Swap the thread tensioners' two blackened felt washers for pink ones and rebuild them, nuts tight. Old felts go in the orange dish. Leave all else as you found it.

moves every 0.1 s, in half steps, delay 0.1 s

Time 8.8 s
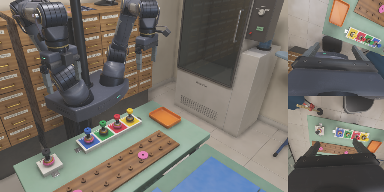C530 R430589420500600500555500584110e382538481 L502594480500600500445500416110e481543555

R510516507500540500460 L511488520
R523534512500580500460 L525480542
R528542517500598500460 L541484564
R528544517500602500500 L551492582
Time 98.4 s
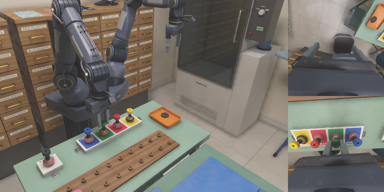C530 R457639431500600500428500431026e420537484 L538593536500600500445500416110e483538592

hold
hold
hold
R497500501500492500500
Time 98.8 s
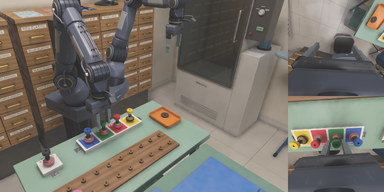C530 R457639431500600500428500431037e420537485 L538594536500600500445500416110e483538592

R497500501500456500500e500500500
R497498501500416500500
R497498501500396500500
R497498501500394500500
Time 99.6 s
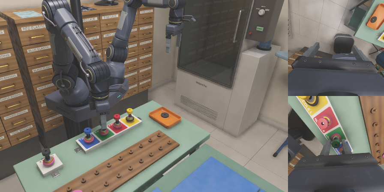C530 R457639431500600500539500408037e413537479 L538593536500600500445500416110e483538592

R497498501500392500500
R499498502500392500500
R499498502500392500500
R497498501500394500500
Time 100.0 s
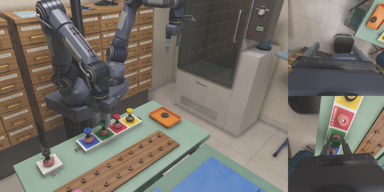C530 R457639431500600500594500465037e408538475 L538593536500600500445500416110e483538592

R497500501500392500500
R499500502500392500500
R499498502500394500500
R498498499500394500500
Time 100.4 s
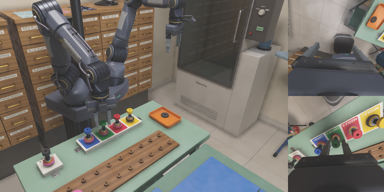C530 R457639431500600500590500543037e406538473 L538593536500600500445500416110e483538592

R500498500500396500500
R499498502500396500500
R497498501500394500500
R497500501500392500500
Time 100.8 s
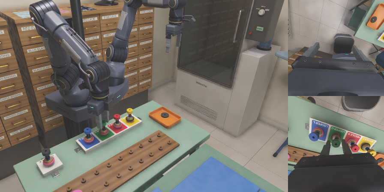C530 R457639431500600500533500595037e404539471 L538593536500600500445500416110e483538592

R499500502500394500500
R499500502500392500500
R499498502500394500500
R499498502500394500500
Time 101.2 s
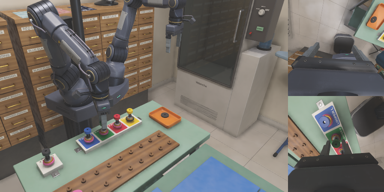C530 R457639431500600500455500589037e403539469 L538593536500600500445500416110e483538592

R497498501500392500500
R497498501498394499500
R499498502498394499500
R499500502500392500500
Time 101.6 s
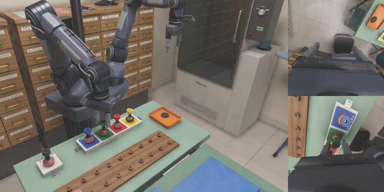C530 R457639431500600500405500530037e401540468 L538593536500600500445500416110e483538592

R499500502500394500500
R497498501500392500500
R497498501500394500500
R499498502500402500500
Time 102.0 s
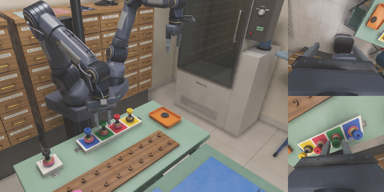C530 R457639431500600500412500453037e400540467 L538593536500600500445500416110e483538592

R499498502500436500500
hold
hold
R500500500500500500463
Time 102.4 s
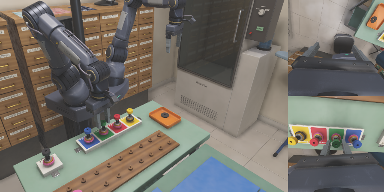C530 R457639431500600500436500423037e400541466 L538593536500600500445500416110e483538592

hold
hold
hold
hold
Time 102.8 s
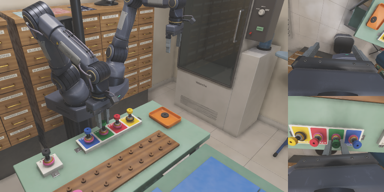C530 R457639431500600500436500423027e400541466 L538593536500600500445500416110e483538592

hold
R498498504500508500500
R498498504500544500500
R498498504500584500500
R498498504500604500500
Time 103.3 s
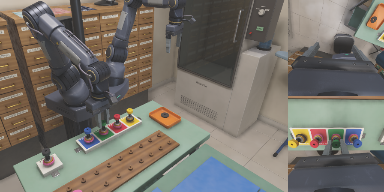C530 R457639431500600500426500433027e400541466 L538593536500600500445500416110e483538592

R498498504500606500500
R498498504500608500500e509496509
R498498504500608500500
R500498504500608500500
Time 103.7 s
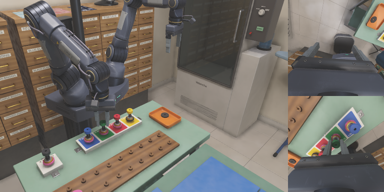C530 R457639431500600500400500504027e401540468 L538593536500600500445500416110e483538592

R501498503500608500500
R501498503500606500500
R501498503500604500500
R501498503500608500500
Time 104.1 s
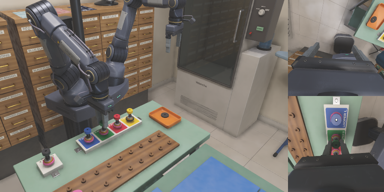C530 R457639431500600500433500575027e402540469 L538593536500600500445500416110e483538592

R501498503500608500500
R502498501500606500500
R502498501500606500500
R502498501500606500500
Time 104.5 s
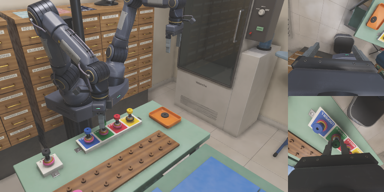C530 R457640431500600500508500600027e403539470 L538593536500600500445500416110e483538592

R502498501500606500500
R502498501500606500500e515496511
R503498499498606499500
R501498498498606499500
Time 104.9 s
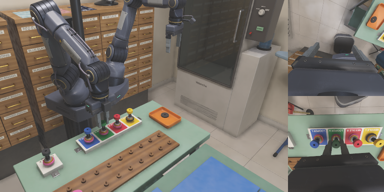C530 R457640431500600500577500564026e405539472 L538593536500600500445500416110e483538592

R501498498498608499500
R501498498498606499500
R501498498498606499500
R501498498498608499500
